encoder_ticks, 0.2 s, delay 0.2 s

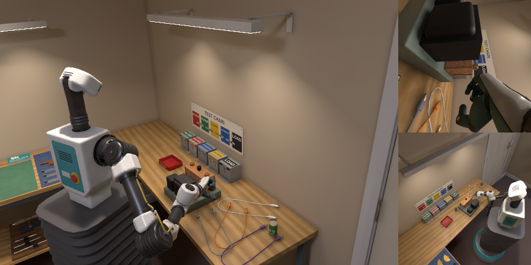R joints -36 44 123 -30 -25 19, 385 -357 108, 61 -48 -63, 75 62 25, 13, tips 17 27 107, 18 67 108, 6 43 74, -10 40 66, -21 39 60. Torso joints 363. Base. Camera -679 -1017 997, 75 51 -41, 54 -84 -6
1642,2549,3449,1708,1769,2265,13,17,27,107,18,67,108,6,43,74,-10,40,66,-21,39,60,363,0,0,2048

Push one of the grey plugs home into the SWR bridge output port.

1644,2523,3463,1754,1715,2375,13,17,27,106,18,67,108,6,43,74,-10,40,66,-21,39,59,363,0,0,2048
